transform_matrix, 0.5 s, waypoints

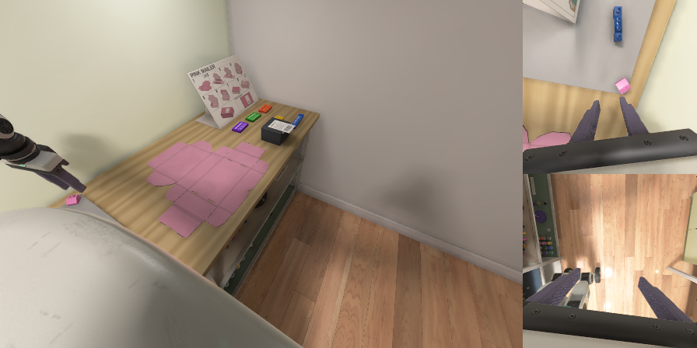R 330 -361 307, 0 0 -100, -16 -99 0, 128. L 171 787 90, 10 17 -98, -37 92 12, 44. Base. Head 30 46. Camera 140 40 564, 60 35 -72, 50 -87 0
right matrix: 0.986 -0.165 -0.001 0.330 -0.165 -0.986 0.000 -0.361 -0.001 0.000 -1.000 0.307; gripper: 0.128
left matrix: -0.923 -0.371 0.102 0.171 -0.352 0.921 0.167 0.787 -0.156 0.118 -0.981 0.090; gripper: 0.044
base: 0.000 0.000 0.000
head: 0.522 0.801

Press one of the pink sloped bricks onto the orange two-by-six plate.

right matrix: 0.986 -0.165 -0.001 0.330 -0.165 -0.986 0.000 -0.361 -0.001 0.001 -1.000 0.307
left matrix: -0.685 -0.708 0.172 0.145 -0.655 0.702 0.279 0.828 -0.319 0.078 -0.945 0.063
head: 0.520 0.801
